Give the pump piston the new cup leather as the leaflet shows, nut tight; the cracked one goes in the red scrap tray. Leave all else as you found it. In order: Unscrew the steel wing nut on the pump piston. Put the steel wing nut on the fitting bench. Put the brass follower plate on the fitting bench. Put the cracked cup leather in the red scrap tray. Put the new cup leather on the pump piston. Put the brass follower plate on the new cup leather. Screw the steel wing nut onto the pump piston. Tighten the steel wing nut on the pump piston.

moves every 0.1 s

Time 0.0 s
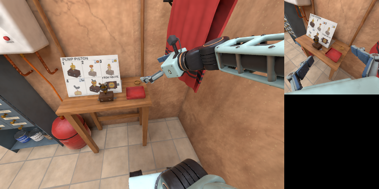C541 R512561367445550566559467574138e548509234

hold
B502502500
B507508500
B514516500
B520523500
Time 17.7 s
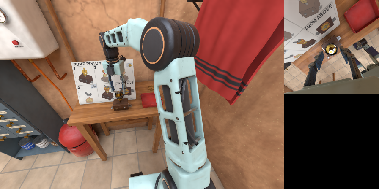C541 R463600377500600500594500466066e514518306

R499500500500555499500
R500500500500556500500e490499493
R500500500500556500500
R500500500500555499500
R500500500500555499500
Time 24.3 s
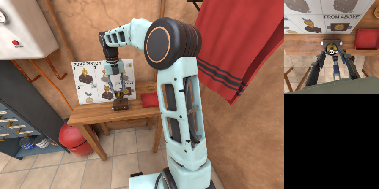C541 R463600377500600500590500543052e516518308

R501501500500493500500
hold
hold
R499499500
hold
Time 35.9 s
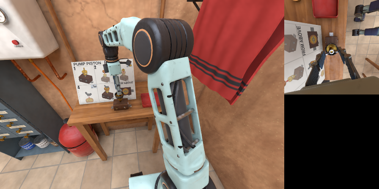C541 R463599377500600500538500408052e509517304

R500501500500448501500
R500501500499448501500
R500500500499448500500
R500500500500447501500
R500499500500448501500
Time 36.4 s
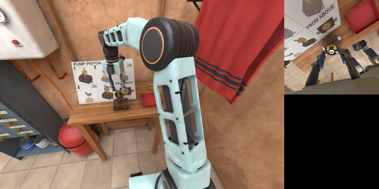C541 R463599377500600500599500490052e514518306

R500498500500448501500
R500497500500451501500
R500496500500465501500
R500498500500482500500
R500499500500493500500
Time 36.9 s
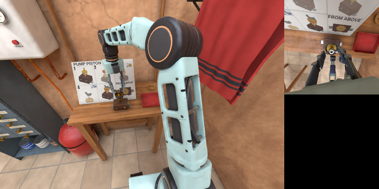C541 R463598377500600500586500550052e517518308

hold
hold
hold
R497494499
R493489496
R482494489
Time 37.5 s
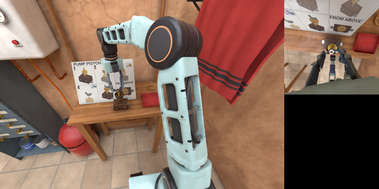C541 R462596376500600500586500551052e516518307

R472504483
R465515480
R464522479
R465528480e481505501
R467532480
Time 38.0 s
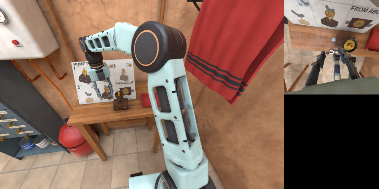C541 R444604366501600500586500551052e508520308

R472537483
R478540486
R484541490
R490539494
R495532497
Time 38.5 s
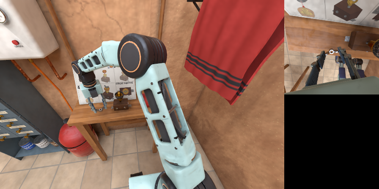C541 R433625359500600500586500551052e500526312

R499523499
R500514500
R500510500
R500506500
R501504500500500500514
